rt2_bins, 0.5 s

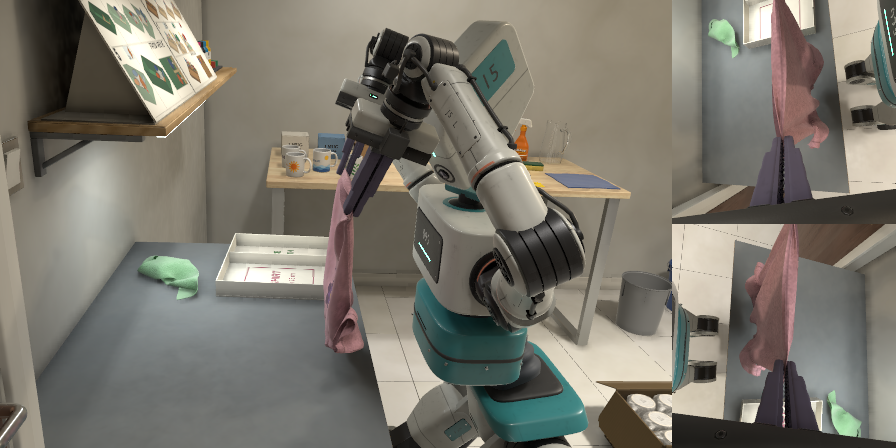R 319 -34 359, 34 26 -91, 94 -13 31, 4. L 329 197 358, 32 -28 -90, -95 -5 -31, 3. Base. Camera 451 1064 632, -10 -94 -33, -99 9 5

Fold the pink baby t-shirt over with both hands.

0 113 127 114 139 141 134 247 113 129 114 118 142 123 247 128 128 128
